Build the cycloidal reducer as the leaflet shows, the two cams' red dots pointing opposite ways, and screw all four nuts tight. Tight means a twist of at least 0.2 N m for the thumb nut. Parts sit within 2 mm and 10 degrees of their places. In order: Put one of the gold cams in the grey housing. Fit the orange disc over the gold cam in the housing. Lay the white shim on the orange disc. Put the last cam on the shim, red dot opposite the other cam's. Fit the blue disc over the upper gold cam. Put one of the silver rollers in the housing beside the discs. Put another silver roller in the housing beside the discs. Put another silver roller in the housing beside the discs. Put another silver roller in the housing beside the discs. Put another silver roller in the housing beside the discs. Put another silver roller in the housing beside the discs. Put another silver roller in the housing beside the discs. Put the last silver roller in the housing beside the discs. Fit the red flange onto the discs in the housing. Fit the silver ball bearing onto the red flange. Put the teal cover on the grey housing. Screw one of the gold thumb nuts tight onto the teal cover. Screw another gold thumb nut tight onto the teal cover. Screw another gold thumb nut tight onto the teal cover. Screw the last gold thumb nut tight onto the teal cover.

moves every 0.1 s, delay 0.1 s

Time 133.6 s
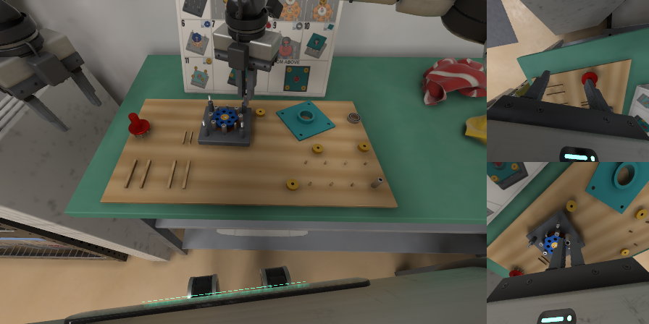C556 R499574343501600500591499459010e563517313 L420569321499600500543500590067e380518261 E494556

R481511510
R493508505
R498503502
hold
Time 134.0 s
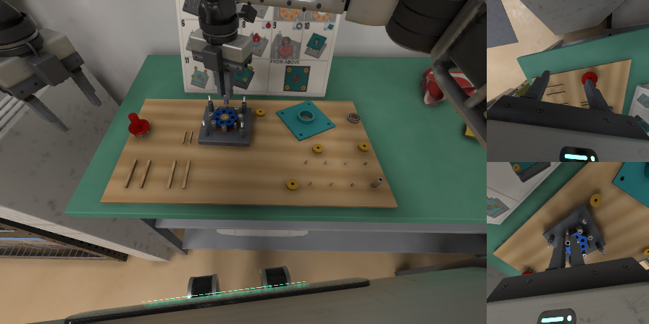C556 R489577348500600500591500458010e552519313 L420569321499600500543500590067e380518261 E494556

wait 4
R501501501500501500500
R502502502
R502504501
R501507500
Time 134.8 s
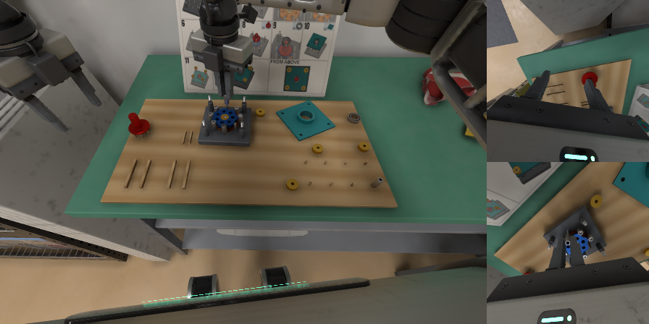C556 R489578348500600501590500457010e553520313 L420569321500600500543500590067e380518261 E494556

R500510500
R500512500
R500517500
R500521499
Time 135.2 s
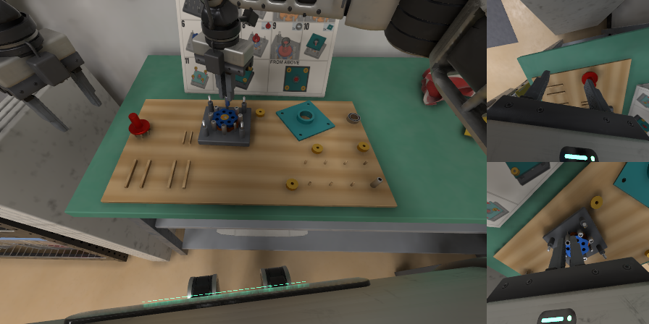C556 R489580350499600501590501456010e552521314 L420570322500600500544500590067e379518264 E494556

R499522498
R500515499
hold
R500510500
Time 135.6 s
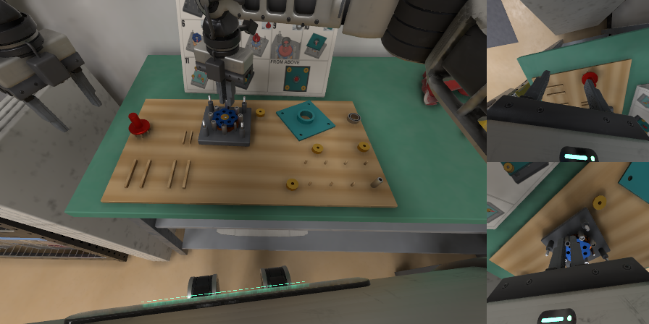C556 R489583349499600501590501457010e553523314 L420569321500600500543500590067e380518262 E494556

hold
hold
R501503500
R501497500
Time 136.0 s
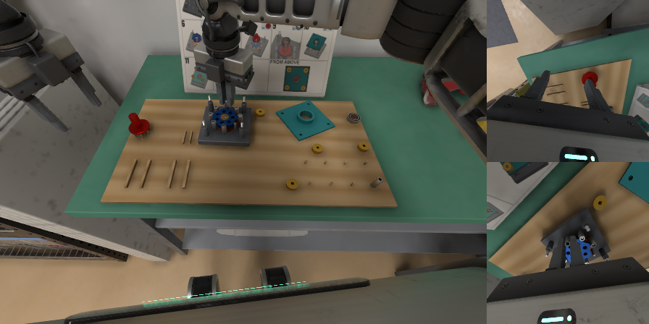C556 R489584349500600501590501457010e552523314 L420569321500600500543500590067e380518262 E494556

R501490500
R500484500
R500480499
R499487499500499499500
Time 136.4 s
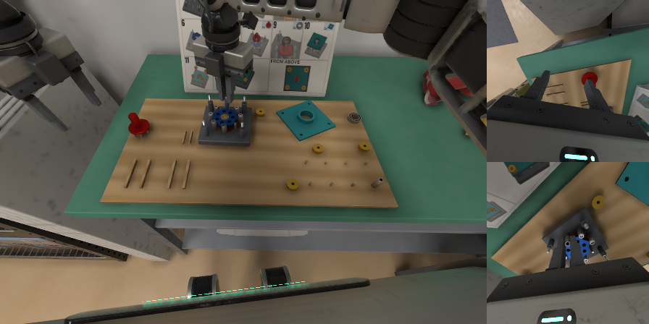C556 R487580352500600500590501456010e550521316 L418569325500600500544500590067e377517266 E494556

R498495499
hold
hold
hold
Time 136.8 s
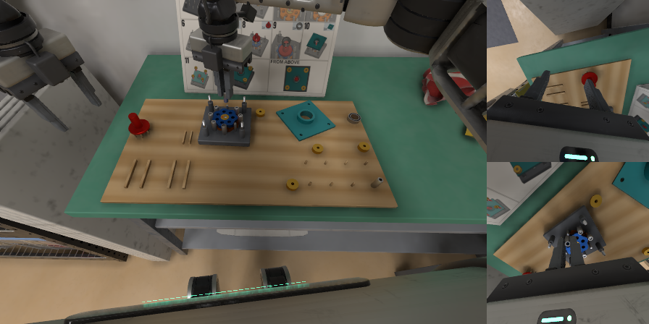C556 R489577348500600500591500458010e552520313 L420569321500600500543500590067e380518261 E494556

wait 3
R500503500502501501500
R500505499503501501500
R501507499
R501508500501500500500
